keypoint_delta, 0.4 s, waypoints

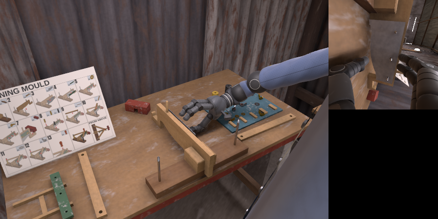R 76 702 865, -85 22 -47, -17 -97 -16, 77, tips 0 -50 177, 15 49 178, -15 49 178. Base. Camera 1593, -2 59 81, 100 3 0

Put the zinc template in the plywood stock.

R550475529502485498504543504t500513500i500486500m500486500
